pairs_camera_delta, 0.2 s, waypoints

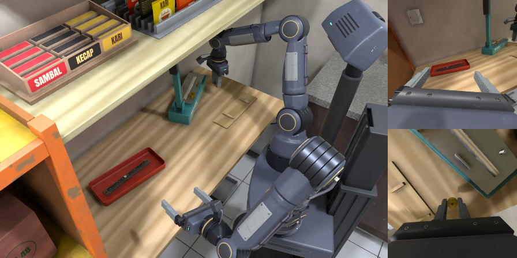R 104 -213 1543, 0 72 70, -48 -61 63, 25. L -36 206 996, -62 -45 65, 77 -20 60, 110. Base. Camera 998, 0 -71 -70

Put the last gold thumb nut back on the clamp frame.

R: position x=-22 y=-26 z=-18 rotation rx=+0.0 ry=-11.8 rz=-11.6 grip=-9 | L: position x=+0 y=+0 z=+0 | base forward=+0 left=+0 turn_left=+0.0
